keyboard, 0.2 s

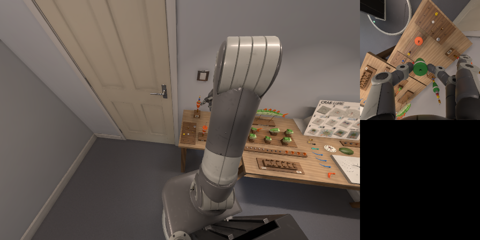R 227 581 557, 0 100 0, -45 0 89, 31, tips 0 -28 176, 30 103 174, 0 27 178, -30 100 175. Camera 871, 0 77 64, 100 0 0

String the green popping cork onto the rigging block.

> d27 f2 s19 q1 x15
